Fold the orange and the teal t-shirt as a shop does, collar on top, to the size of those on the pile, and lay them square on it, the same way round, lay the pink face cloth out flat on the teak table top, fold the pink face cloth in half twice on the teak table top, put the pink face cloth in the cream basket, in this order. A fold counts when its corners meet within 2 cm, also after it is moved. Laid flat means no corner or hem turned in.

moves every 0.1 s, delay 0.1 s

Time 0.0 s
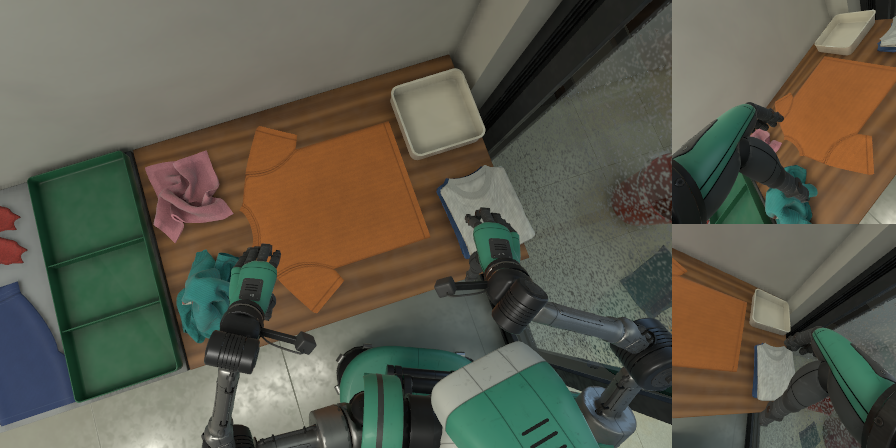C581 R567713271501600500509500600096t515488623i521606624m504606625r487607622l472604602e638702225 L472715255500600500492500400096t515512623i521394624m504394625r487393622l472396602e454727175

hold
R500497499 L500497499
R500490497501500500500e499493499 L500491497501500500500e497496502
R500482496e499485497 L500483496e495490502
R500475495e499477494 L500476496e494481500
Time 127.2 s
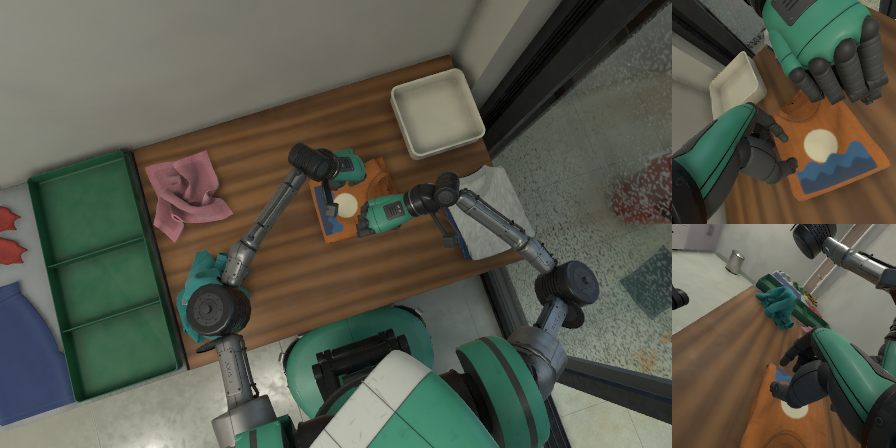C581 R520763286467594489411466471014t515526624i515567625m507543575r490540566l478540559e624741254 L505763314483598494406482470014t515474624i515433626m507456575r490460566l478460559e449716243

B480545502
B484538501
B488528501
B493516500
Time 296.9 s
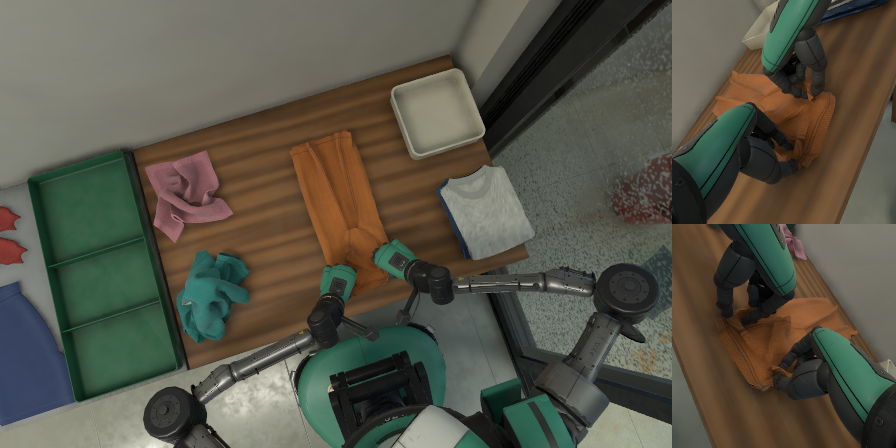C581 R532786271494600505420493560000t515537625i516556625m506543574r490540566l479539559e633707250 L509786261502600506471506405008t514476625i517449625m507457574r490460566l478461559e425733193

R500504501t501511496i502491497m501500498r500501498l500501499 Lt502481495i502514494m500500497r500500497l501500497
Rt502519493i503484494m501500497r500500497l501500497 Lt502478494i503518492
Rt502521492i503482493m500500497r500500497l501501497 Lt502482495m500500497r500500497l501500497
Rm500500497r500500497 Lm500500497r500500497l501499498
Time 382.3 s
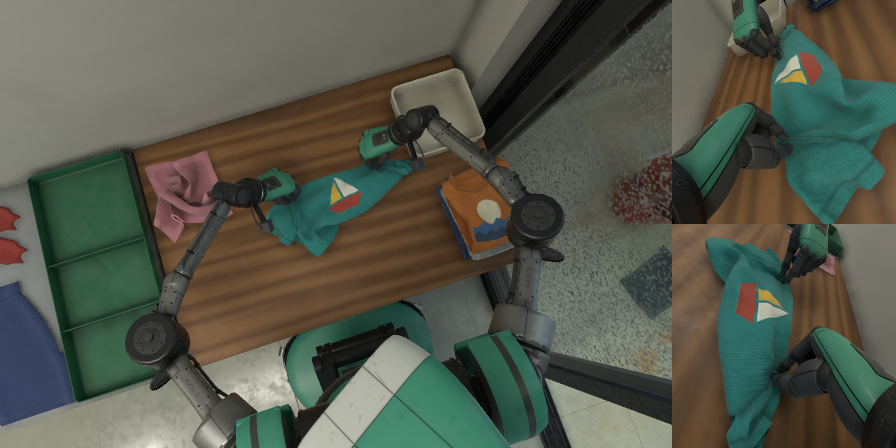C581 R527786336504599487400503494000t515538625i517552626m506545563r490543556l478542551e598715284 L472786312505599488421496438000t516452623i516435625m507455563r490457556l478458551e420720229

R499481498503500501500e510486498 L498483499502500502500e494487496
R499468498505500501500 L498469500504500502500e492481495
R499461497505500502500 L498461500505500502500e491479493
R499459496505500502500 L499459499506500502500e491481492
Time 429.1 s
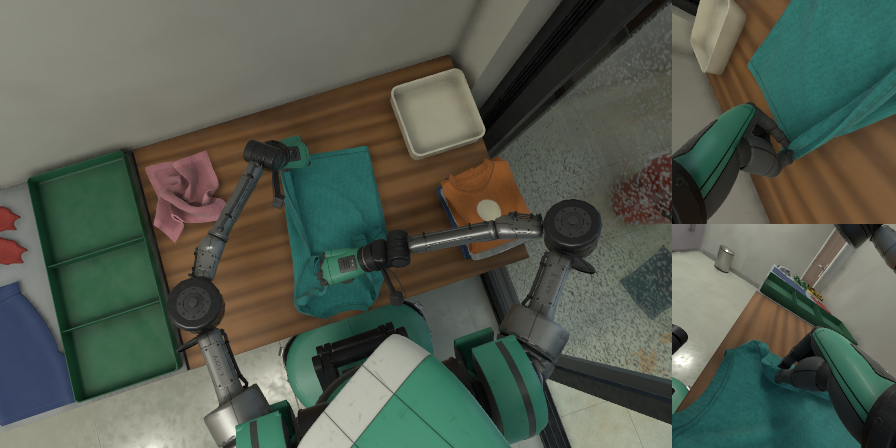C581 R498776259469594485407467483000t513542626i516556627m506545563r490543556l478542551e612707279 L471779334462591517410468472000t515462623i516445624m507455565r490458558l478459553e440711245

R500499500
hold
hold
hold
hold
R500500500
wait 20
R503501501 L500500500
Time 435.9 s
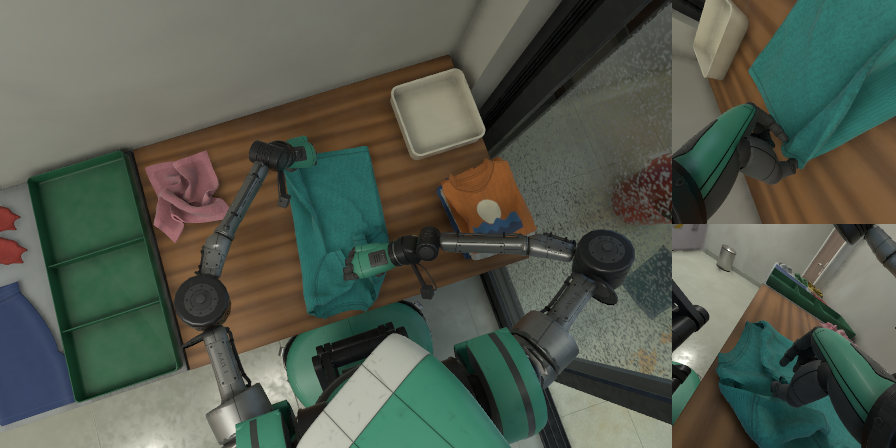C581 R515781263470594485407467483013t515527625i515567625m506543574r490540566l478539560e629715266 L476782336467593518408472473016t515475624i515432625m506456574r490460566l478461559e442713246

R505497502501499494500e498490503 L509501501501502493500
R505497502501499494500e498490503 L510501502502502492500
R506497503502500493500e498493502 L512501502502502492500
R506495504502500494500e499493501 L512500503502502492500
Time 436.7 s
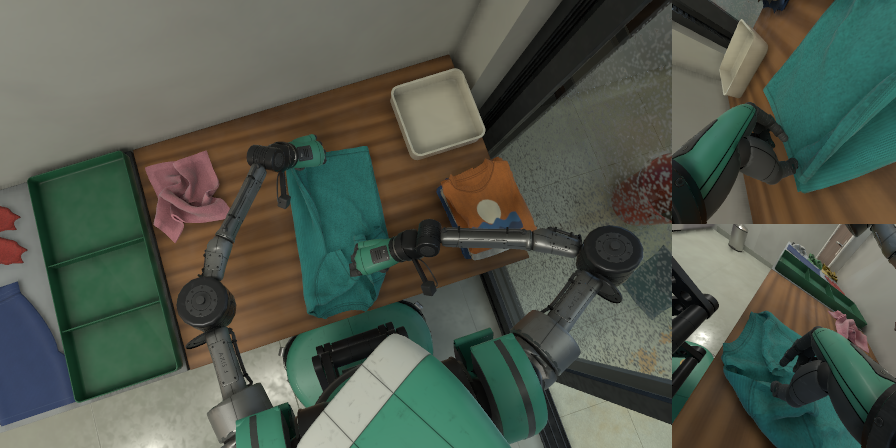C581 R520778266485598488403483481013t515527625i515567625m506543574r490540566l478539560e629709267 L486783338487596524403493477016t515475624i515432625m506456574r490460566l478461559e442719246

R503494502501500496500 L509500501501501496500
R502496501 L505499501
hold
hold
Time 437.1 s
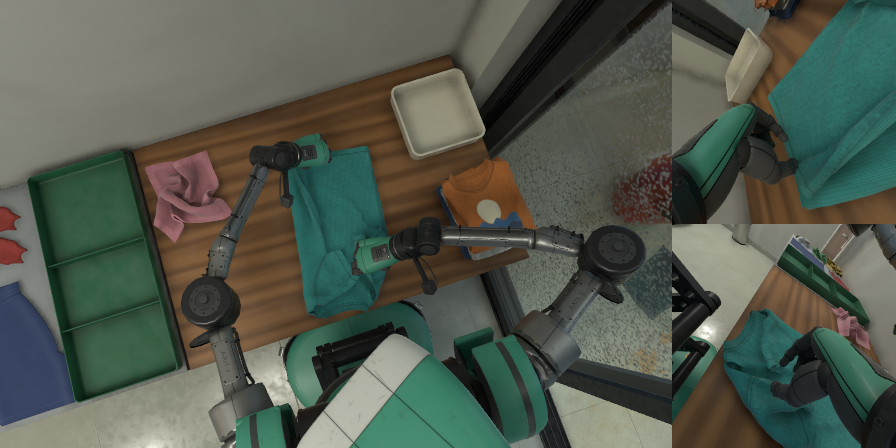C581 R521776266489599489403487480013t515527625i515567625m506543574r490540566l478539560e629708267 L489783338492597525402497478016t515475624i515432625m506456574r490460566l478461559e444721246

hold
R505497502t500498500i500501500 L498496499t500503500i500497500
R509493504501500499500 L497493498499500499500
R513491507502500499500 L496489497
R513490508503499499500 L496488496499499499500
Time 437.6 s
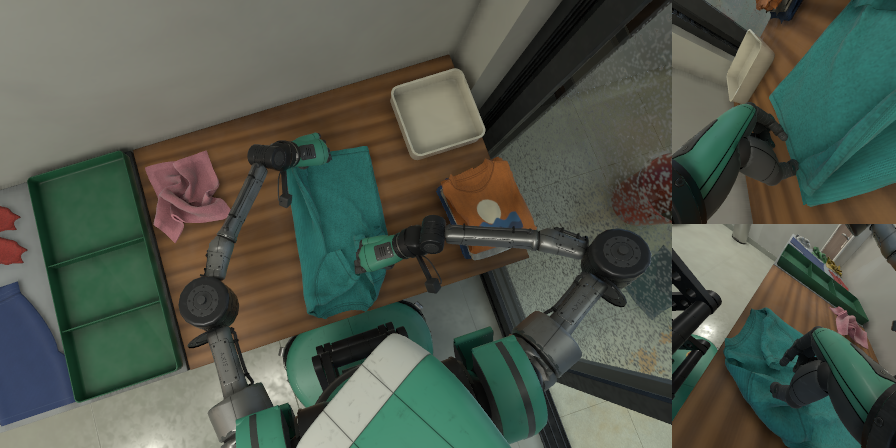C581 R524775268490599490403488480015t515525625i515568625m506543574r490540566l478539560e630707265 L488781338493597524402498479019t515477625i515430625m506456574r490460566l478461559e443720246

R514490511503499498500 L495487495499499500500
R514489514503500498500 L495487494498500500500
R514489518503500498500 L494487493498500499500
R514490519503500498500 L495486492498500499500
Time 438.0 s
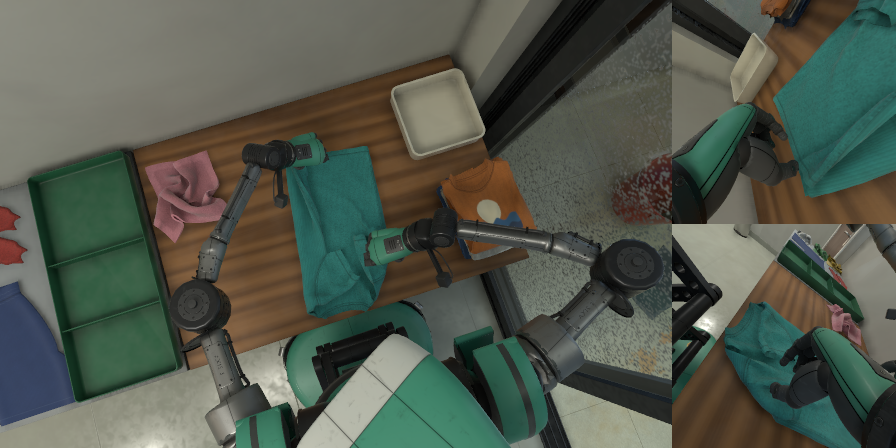C581 R529770273492600494403491479016t515525625i515568625m506543574r490540566l478539560e634707261 L486776336493597522402498478020t515478625i515429625m506456574r490460566l478461559e440718244

R514492521503500498500 L495487490498499499500
R513494524504500498500 L496487487498499499500e486490493
R512497530505500498500 L497488481497499499500
R510498537505500499500 L498487474496498499500
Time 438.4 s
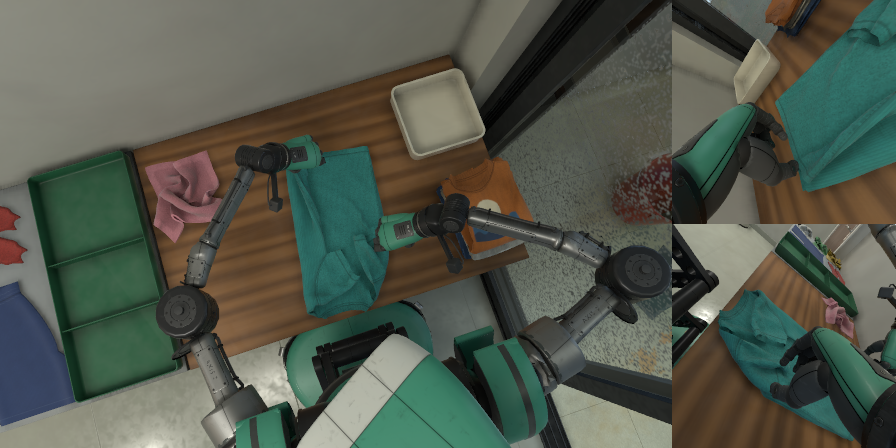C581 R535768282494600499402494479016t515525625i515568625m506543574r490540566l478539560e636706258 L484771331494598520403499477020t515478625i515429625m506456574r490460566l478461559e435715242

R508499544505500499500 L501489464496498498500
R505499550506500500500e488495514 L503488458496498498500
R502499553506500500500 L505490453496498498500e472488476
R499499553506500500500 L507491452495498498500e475488476
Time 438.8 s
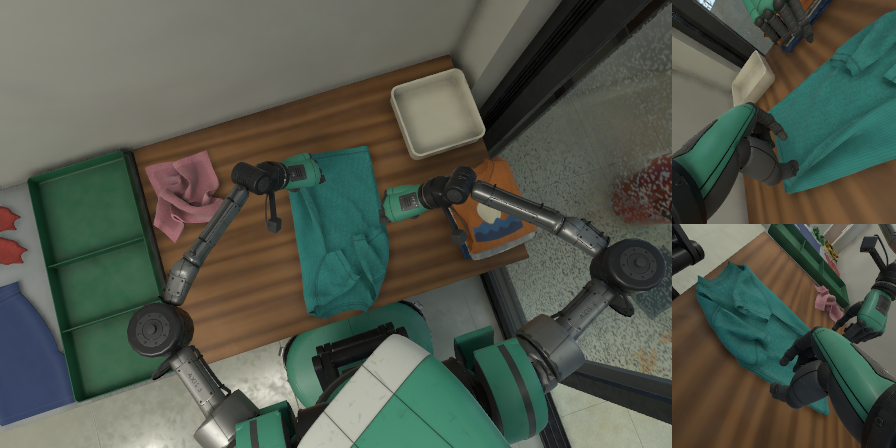C581 R538767301495600507402497479016t515525625i515568625m506543574r490540566l478539560e634705262 L485766317495599515403499474020t515478625i515429625m506456574r490460566l478461559e424711234

R495500547506500499500 L509494456495499498500e481492480
R492500541506500500500 L511497462496499498500
R489502535505500501500 L514500468496499499500
R488505531504500501500 L517501472496499499500
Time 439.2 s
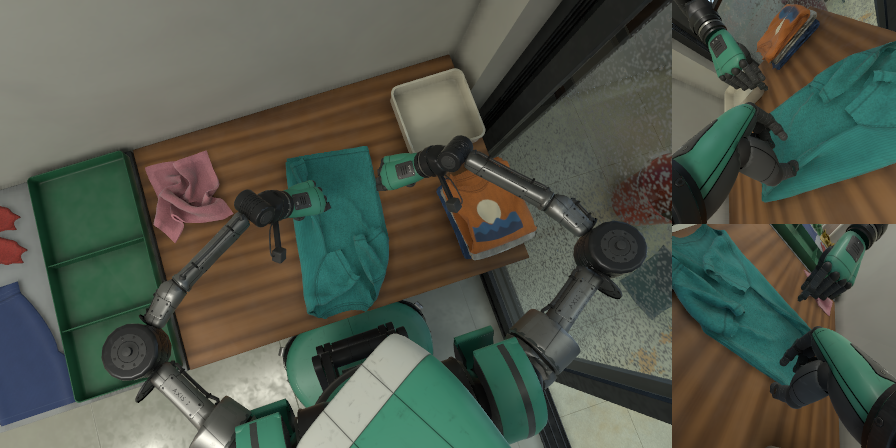C581 R536767319495599514402498478016t515525625i515568625m506543574r490540566l478539560e626704269 L489765300497599510404500472020t515478625i515429625m506456574r490460566l478461559e415708226

R488507528504500501500 L520502476496499499500
R487508526504501501500 L522504479497499499500
R486510523504501501500e481503512 L524505482497499499500e504497505
R486511520503500501500e481503511 L525506484497499499500e505496507
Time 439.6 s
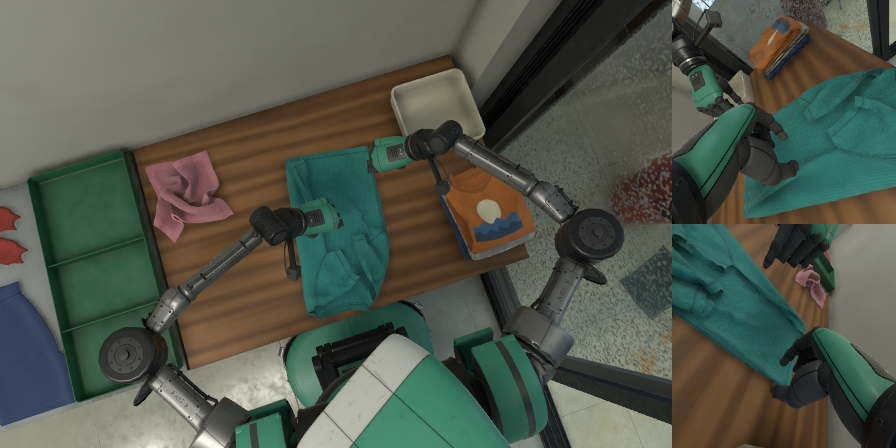C581 R531770331494598518402498479016t515525625i515568625m506543574r490540566l478539560e619706275 L497766290498600506404500470020t515478625i515429625m506456574r490460566l478461559e414707224

R486511517503500501500 L525507487497499499500
R486512514503500501500 L525508488
R486510513503500501500 L524507491498500499500
R487510510502500501500 L522507493
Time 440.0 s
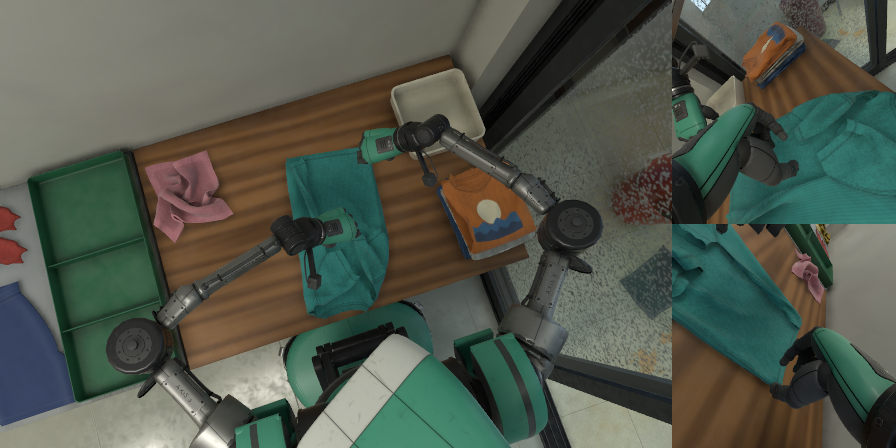C581 R525775338493597522402498479016t515525625i515568625m506543574r490540566l478539560e611708280 L507769285499600502405500469020t515478625i515429625m506456574r490460566l478461559e417707228

R487508508502500501500 L520507494498499499500
R488508506502500500500 L517506495
R493505503502500500500 L511504497
hold
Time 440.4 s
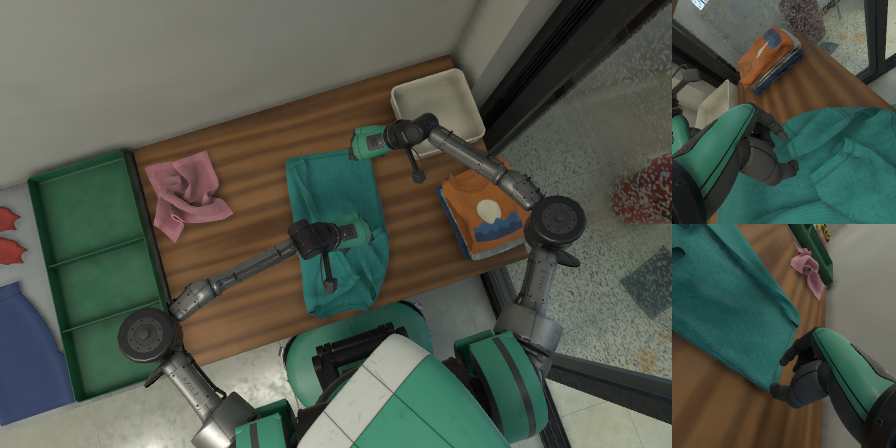C581 R520778341492597524402498478016t515525625i515568625m506543574r490540566l478539560e605711282 L515772283500600500405500468020t515478625i515429625m506456574r490460566l478461559e421708232

R500499499
hold
R500499500
R499501501 L500501501500501500500
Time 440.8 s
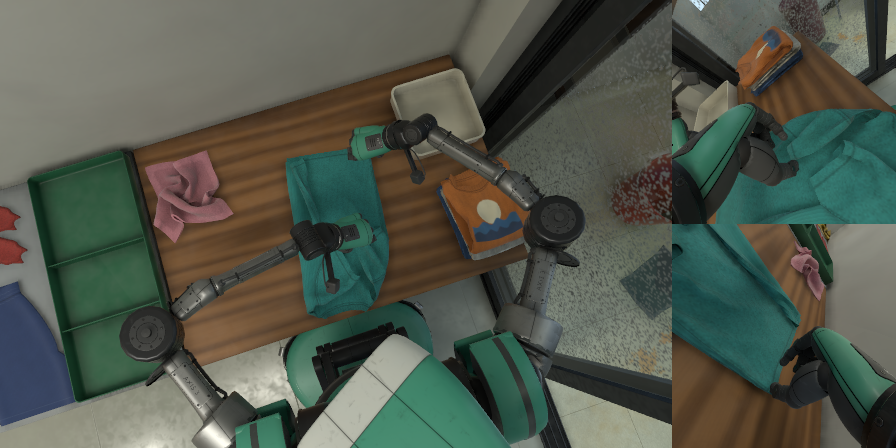C581 R520778341492597525402498478016t515525625i515568625m506543574r490540566l478539560e605711282 L515772283500600500405500469020t515478625i515429625m506456574r490460566l478461559e422708233

R498502502 L502503502500502500500
R497503503 L503505504500503500500
R496504503 L503507504500503500500
R495505504 L503508505500504500500e506504505
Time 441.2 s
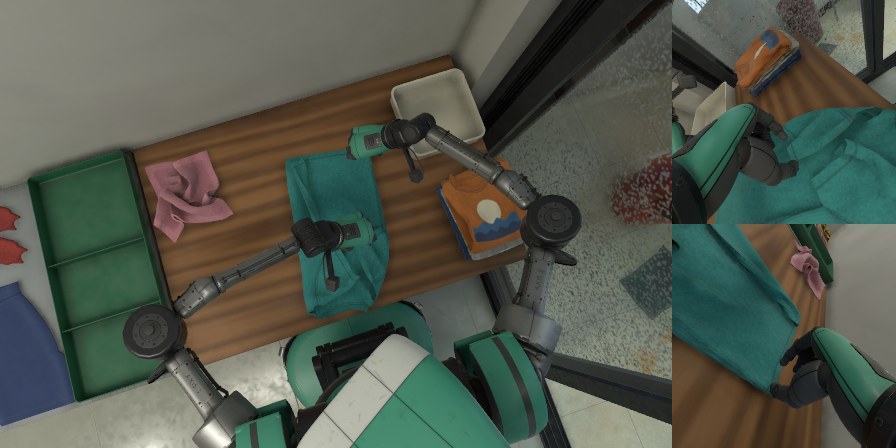C581 R519779342492597525402498478016t515525625i515568625m506543574r490540566l478539560e604711283 L516773284500600500404500471020t515478625i515429625m506456574r490460566l478461559e423709233

R495506504 L504509504500504500500e506504505
R496506504 L503510504500504500500e506506505
R497507503 L502512502500504500500e505509504
R498507503 L501512502500504500500e503508502
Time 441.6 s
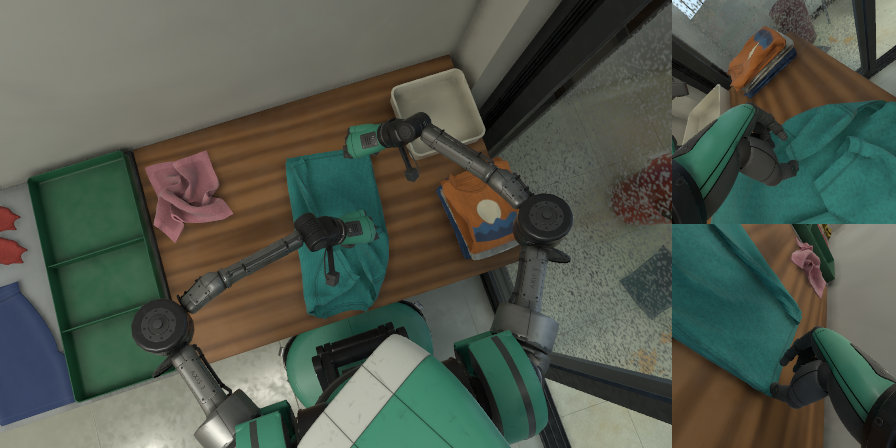C581 R517782344492597525402498478016t515525625i515568625m506543574r490540566l478539560e601713284 L517777285500600500403500477020t515478625i515429625m506456574r490460566l478461559e425711236

R498507501 L501511502501503500500
R499507501 L501510501500502500500
R500507501 L501510500500502500500
R500506500 L500509500
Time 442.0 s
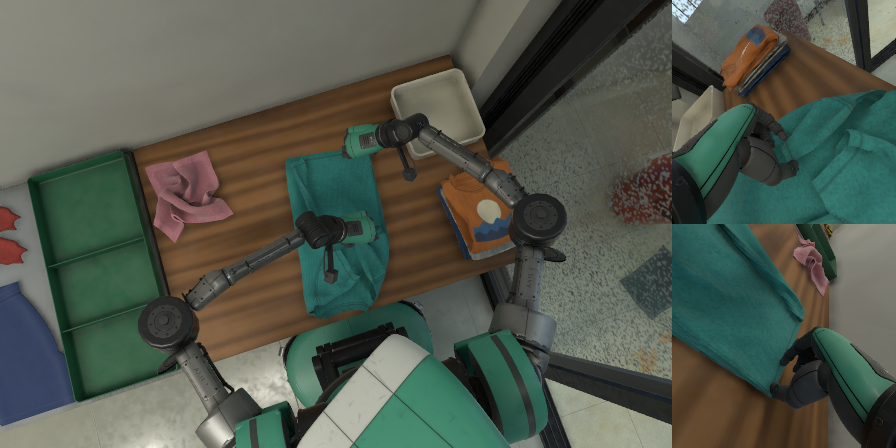C581 R517785345492597525402498478016t515525625i515568625m506543574r490540566l478539560e599715284 L517782286500600500402500481020t515478625i515429625m506456574r490460566l478461559e427714236

R500505500 L500507500
R500504500 L500505500500501499500
Rt501501500
hold
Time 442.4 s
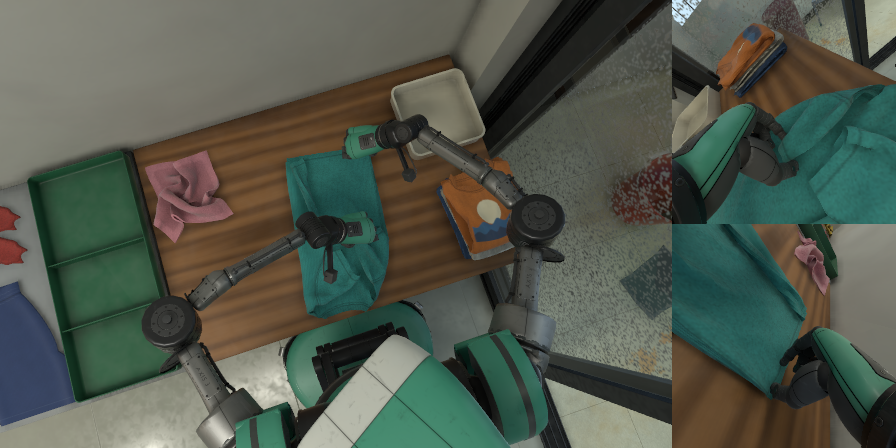C581 R516786345492596525402498479016t514525624i515568625m506543574r490540566l478539560e599716284 L518785286501600500402501482020t515478625i515429625m506456574r490460566l478461559e427716237

Ri499501500
hold
Rt501504500i500498500 Lt500496500i499502500
R499503500t501506500i500495500 Lt500494500i500504500
R498503499 Lt500494500i500504500
R497503499t501506500i500495500 Lt500495500i500505500
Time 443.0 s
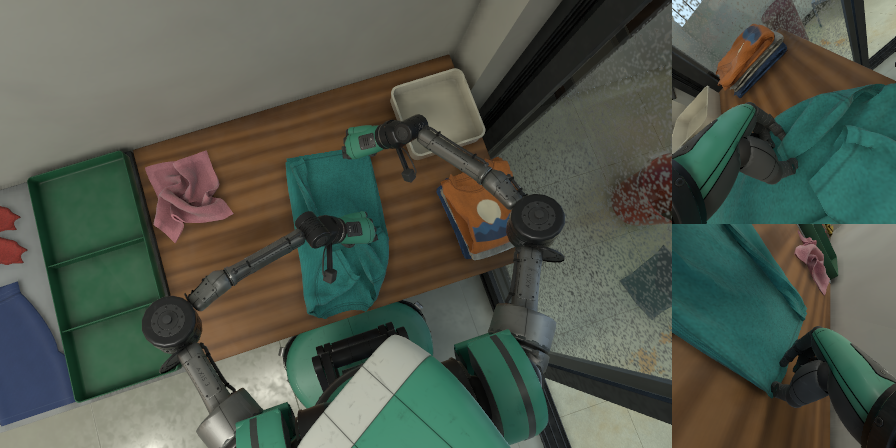C581 R516786345492596525402498479012t514528625i515565626m506543574r490540566l478539560e599716284 L517785286501600500402501482015t515473625i515432625m506456574r490460566l478461559e427717237

R497503499t502505500i501495500 Lt500495500i500505500
R496503499t502505500i501494500 Lt500496500i500505500
R496503499t502506500i501494500 Lt500495500i500505500
R496503499t501506500i500494500 Lt500495500i500505500
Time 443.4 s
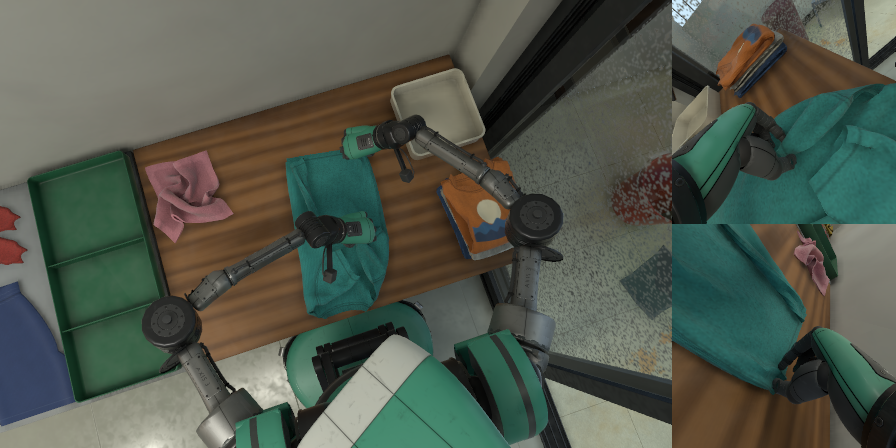C581 R515786345492596525402498479004t514532625i516559626m506543574r490540566l478539560e598716284 L517785286501600500402501482006t515468625i515437625m506456574r490460566l478461559e427717236

R497503499t501506500i500494500 Lt500495500i501505500
R497503499t501506500i501494500e497498501 Lt500495500i501505500
R497503499t501507500i501494499 Lt500495500i501505500
Rt501508499i501493498 Lt500495500i501505500
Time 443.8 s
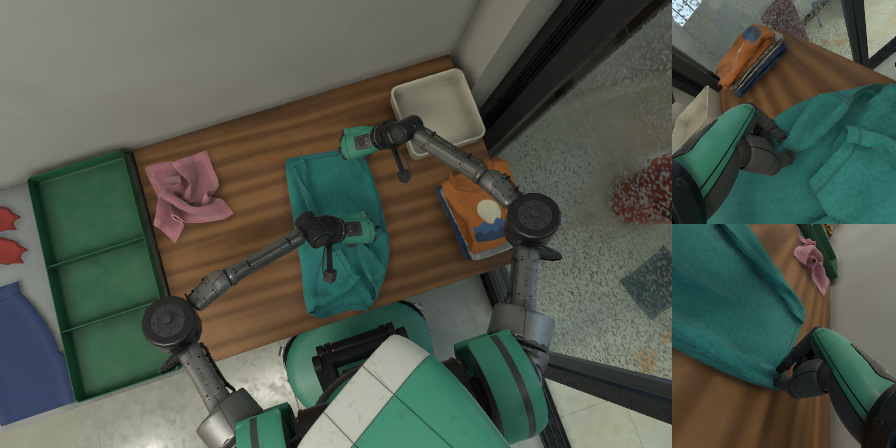C581 R514786344492596525402498479000t513537625i516553626m506543574r490540566l478539560e597716284 L517785286501600500402501482000t515462625i516443626m506456574r490460566l478461559e427717237

Rt502507499i501497499 Lt500494500i501505500
Rt503511496i502491497m500500499r500500499l501500499 Lt500493499i501506499
Rt503516494i502486495m500500497r500500497l501500497 Lt500493499i501507498
Rt503520493i502483493 Lt500494498
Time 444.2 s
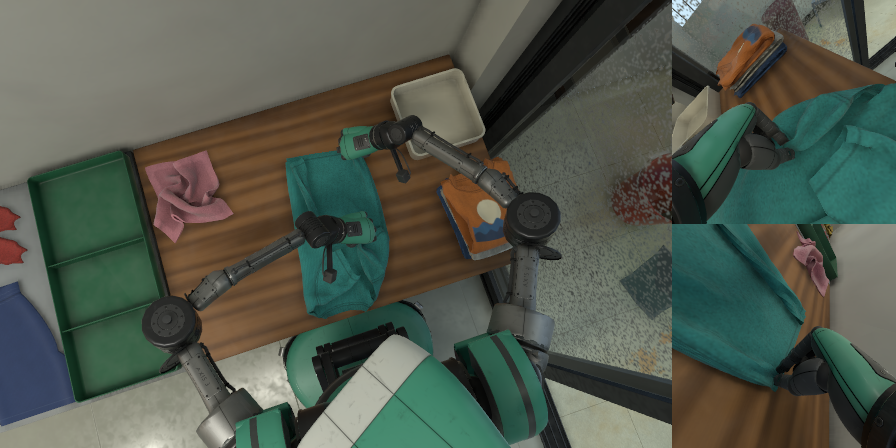C581 R513786344492596525402498479000t513537626i517551626m506543574r490540565l479539559e597715285 L517785286501600500402501482000t515460626i517445627m506456574r490460566l478461559e427717236

Rm500500497r500500497l501500497 Lt500489496i501512496m500500499r500500499l501500499
Ri502484493m500500497r500500497l500500498 Lt501484494i502517494m500500497r500500497l501500497
R501504499m500500497l500500498 Lt502482493i503519493
Rm500500497r500500497l500500498 Lm500500497r500500497l501500497
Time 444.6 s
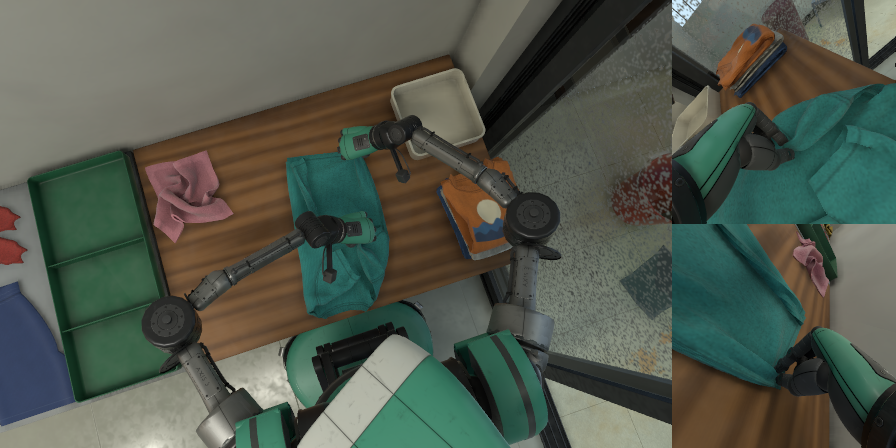C581 R513786344492596525402497478000t510541624i519550625m506543569r490540561l479539556e596715285 L517785286501600500402501482000t515460626i516446626m506456572r490460564l479461558e427717236

Rm500500497l500501498 Lm500500497r500500497l501500498
Rm500500497r500501497l500501498 Lt501481493m500500497l500500498
Rm500500497l500501498 Lm500500497r500500497l500500498
R501501500r500501498l500501498 L500498500500499500500m500500497l500500498
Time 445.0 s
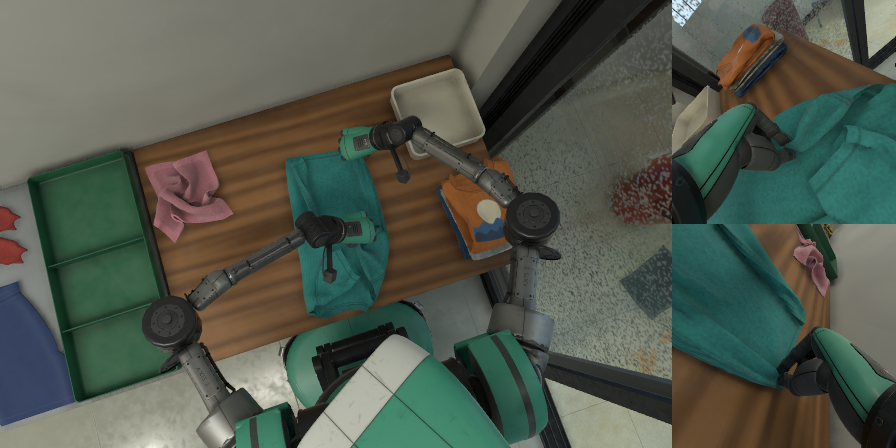C581 R513786344492596525402497478000t509541624i517550625m506544566r490541558l479540553e597715285 L517785286501600500402501482000t516461626i518447626m506456568r490460561l479460555e427717236

R502499500500500498500m500501498 L499496500500498500500m500500497r500499497l500499498
R502496500500501497500r499501499l500501499 L499493499501497499500m500500497l500499498
R501493500501501497500m500501499 L498491498501497498500r500499498
R501491500501501497500r500501499 L498490498501496498500m500499498r500499498l500499499
